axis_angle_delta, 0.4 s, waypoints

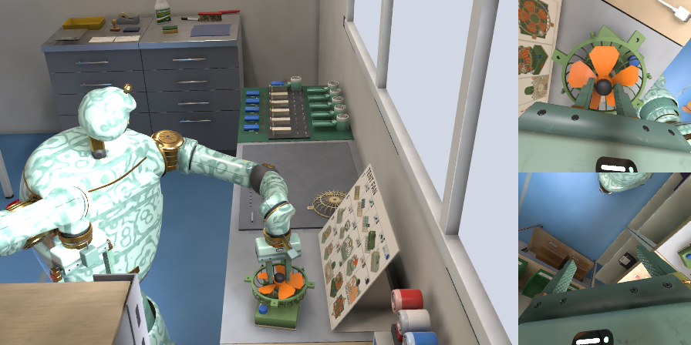R 379 -260 278, 0 0 -100, 0 100 0, 110. L 582 164 112, 1 0 -100, -66 -75 -1, 36. Base. Camera 1301 -754 1113, -56 66 -50, 78 63 -3

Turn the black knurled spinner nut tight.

right position: 0.0 0.0 0.0; rotation: 0.17 -0.90 0.41 0.1
left position: 0.0 0.3 0.2; rotation: -0.01 -0.01 1.00 46.5
base: 0.0 0.1 0.0
